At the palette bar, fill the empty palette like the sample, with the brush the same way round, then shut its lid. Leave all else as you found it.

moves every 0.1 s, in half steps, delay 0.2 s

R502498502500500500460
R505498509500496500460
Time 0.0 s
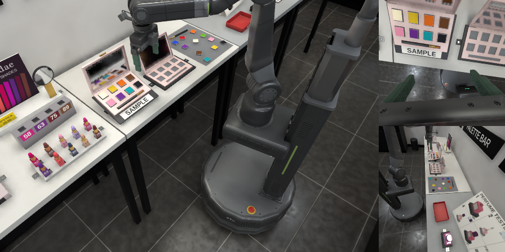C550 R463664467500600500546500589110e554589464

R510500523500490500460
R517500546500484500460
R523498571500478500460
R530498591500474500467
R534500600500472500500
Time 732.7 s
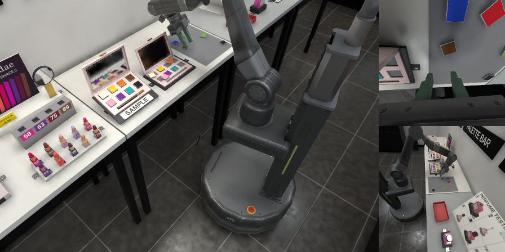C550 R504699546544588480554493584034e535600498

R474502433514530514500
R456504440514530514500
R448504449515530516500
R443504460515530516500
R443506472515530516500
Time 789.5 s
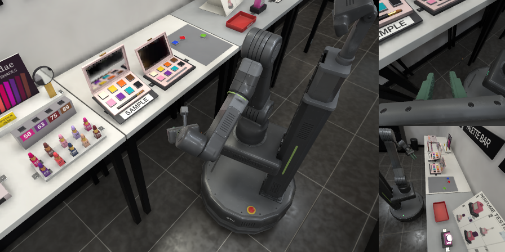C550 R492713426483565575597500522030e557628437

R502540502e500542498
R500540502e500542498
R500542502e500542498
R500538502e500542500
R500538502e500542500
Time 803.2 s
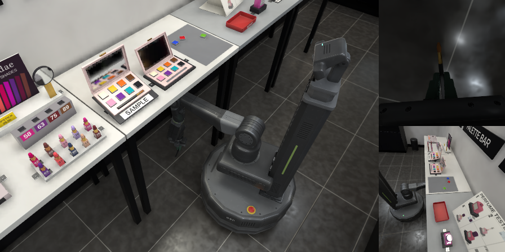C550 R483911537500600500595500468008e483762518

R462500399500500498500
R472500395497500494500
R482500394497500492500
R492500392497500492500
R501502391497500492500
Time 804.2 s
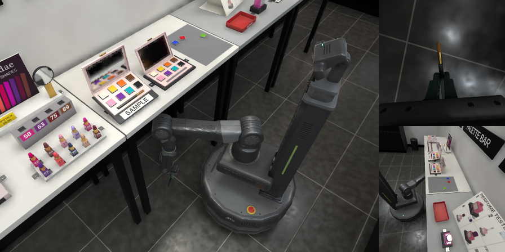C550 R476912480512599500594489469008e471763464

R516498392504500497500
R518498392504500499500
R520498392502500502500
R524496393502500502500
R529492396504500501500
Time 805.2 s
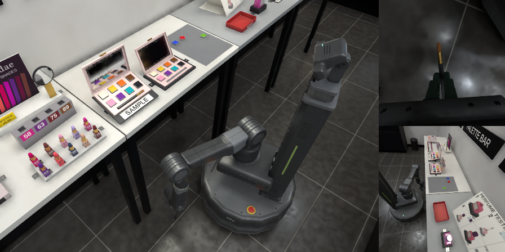C550 R489906425513599507594490468008e490757407

R507394481
R503390491
R501390496
R502390498498498502500
R502390500499498504500
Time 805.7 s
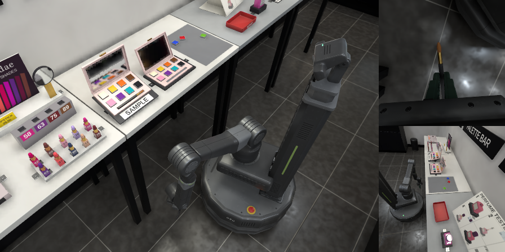C550 R492878419512599506594490468008e499729407

R502390500497500507500
R500390500497500507500
R500390500497500507500
R502390498497500505500
R502390498497500505500
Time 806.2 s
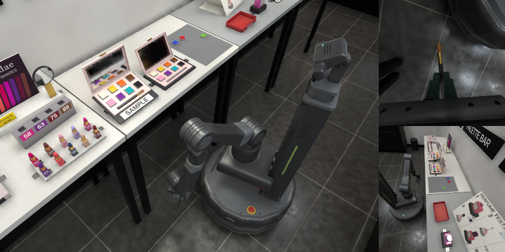C550 R492849419507600504595495469008e513701416

R500390500497500507500
R500390502497500507500
R501390506497500505500
R499392506499500504500
R500392510
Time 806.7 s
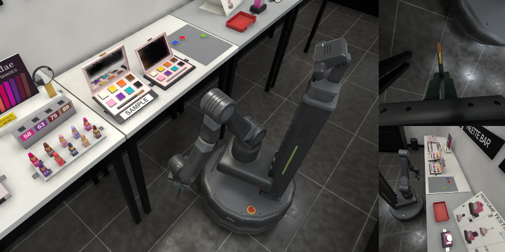C550 R492819419501600500595499469008e532679431

R498390512
R496390515
R496392515
R496394517
R496396517
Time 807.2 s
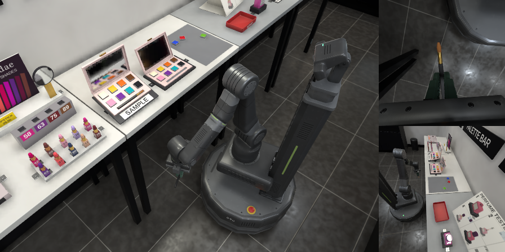C550 R491790422500600500595500469008e552666448

R496400517
R498412516
R500430512
R499450508
R499466506
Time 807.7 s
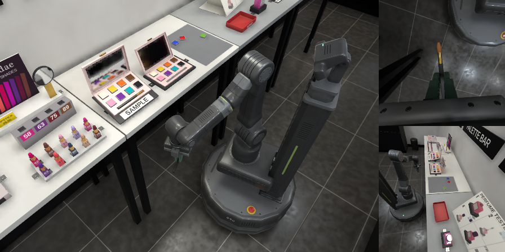C550 R491766426500600500595500469008e565662458

R499484504
hold
R500500502
hold
hold
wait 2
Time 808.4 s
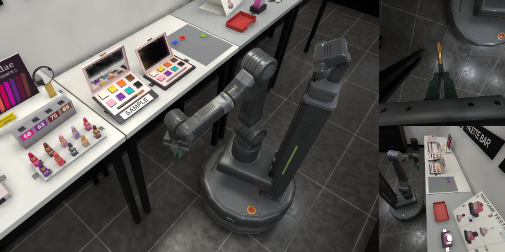C550 R490761427500600501595500469008e566662460

hold
R502502502
hold
R500500500
hold
R500496502
R500492502e502492502
R500484502e500482500
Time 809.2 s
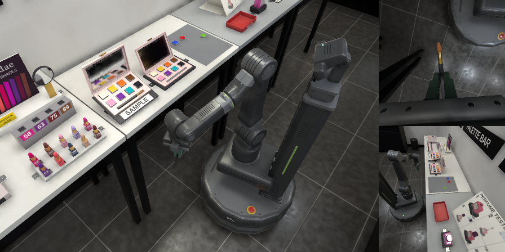C550 R490761427500600501595500469008e566662460

R500474500e500474500
R502468500e500466500
R502460500e500460500
R500452502e502456502
R500446502e505456503
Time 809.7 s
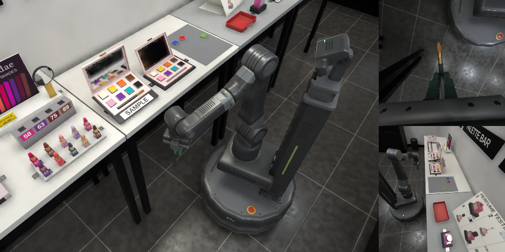C550 R491755427500600501595500469008e566655460

R500450502e505456503
R500452500e502458502
R500460500e500458500
R500460500e500458500
R500458502e500458500
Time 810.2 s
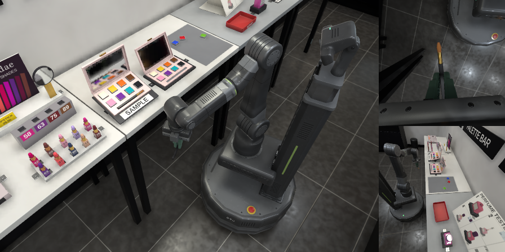C550 R490742427500600501595500469008e567643460

R500456502e502458502
R500458502e500458502
R500460500e500458500
R500458500e500458500
R502458502e500458502
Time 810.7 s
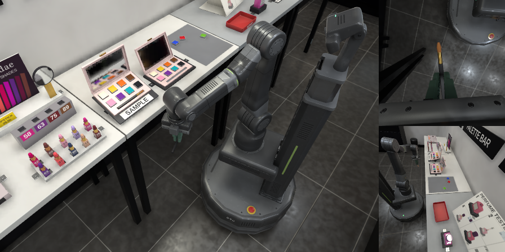C550 R490731427500600501595500469008e567632460

R502458502e500458502
R500458502e500458500
R500458500e500458500
R500460500e500458500
R500458502e500458500
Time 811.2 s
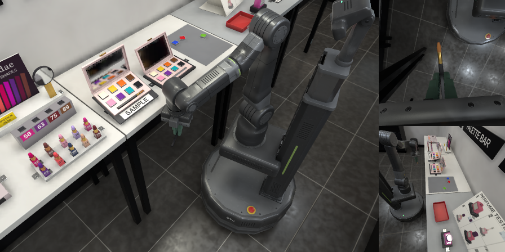C550 R490720427500600501595500469008e567621460

R500456502e502458502
R500458502e502458502
R502458500e500458500
R502458500e500458500
R500458502e500458500
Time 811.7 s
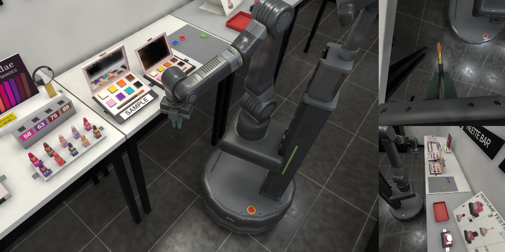C550 R490709427500600501595500469008e567610460

R500458502e500458500
R500458502e500458500
R500458502e500458500
R500458502e500458500
R502458500e500458500
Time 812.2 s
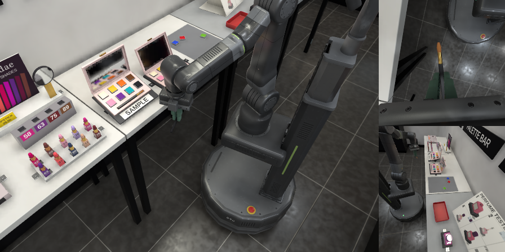C550 R490698427500600501595500469008e567599460

R502462500e500458500
R500468502e498458498
R500474502e496466499
R500484502e498478500
R502492502
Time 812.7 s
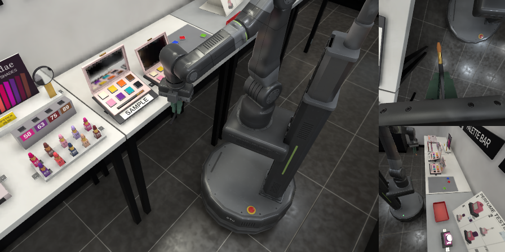C550 R490688427500600501595500469008e567590460

hold
hold
hold
R498500516498504500500
R499502535498506500500
R497504561500510500500
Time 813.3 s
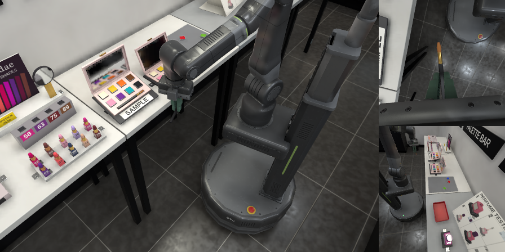C550 R490687427500600501595500469008e567587460

R497506583500512500500
R495508602500512500500
R494508608500514502500
R495508612500514502500
R495508612500514500500
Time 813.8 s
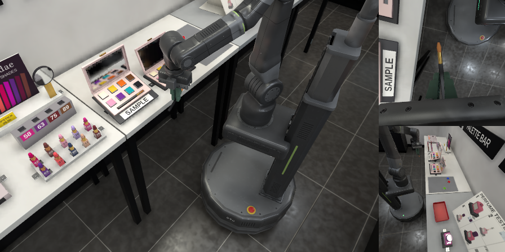C550 R489688447500600500591499459008e569586464

R497512610502512500500
R497514610502512500500
R499516611502514500500
R499518609502514500500
R502524605502512502500
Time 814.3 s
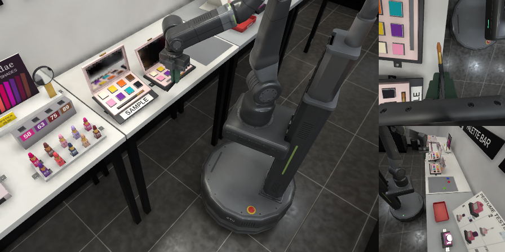C550 R488692477500600499586499448008e566587468

R503528597502512502500
R504534576500514500500
R502538554500512500500
R503534530502510500500
R502524512502508500500
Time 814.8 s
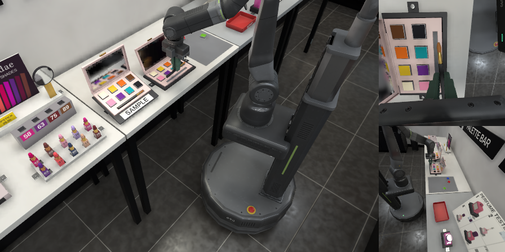C550 R488699501500600499579499438008e557588473

R500512502
hold
hold
hold
hold
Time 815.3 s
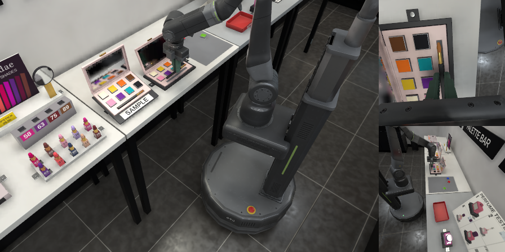C550 R488704504500600499576500435008e555589473

hold
hold
hold
R502498500
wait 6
R502508500
R502516500502500500500
R500516500
R500510500
hold
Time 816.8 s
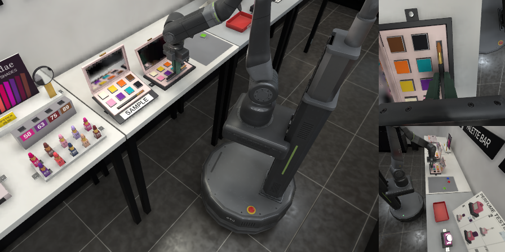C550 R488706504500600500576500435008e553589473

hold
hold
R502500500
hold
hold
hold
R502498498
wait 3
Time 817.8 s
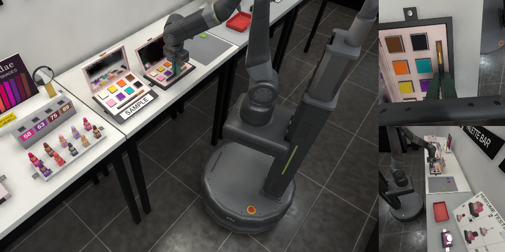C550 R488707503500600500576500435008e553589474

R502498500
hold
hold
R500500502
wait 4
R502498502
R502498500
R500498498
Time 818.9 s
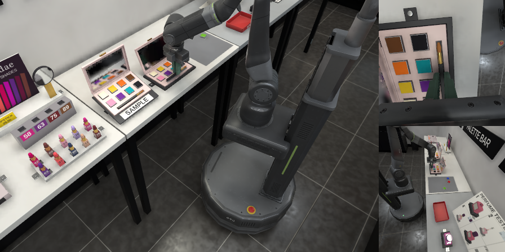C550 R488707504500600500576500435008e553589474

hold
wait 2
R500500500
R500500498
R500500500
R502500502
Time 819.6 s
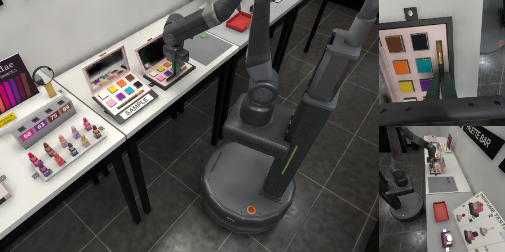C550 R488707503500600500576500435008e553589473

hold
R502500500
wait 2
R500498502
hold
R502498500
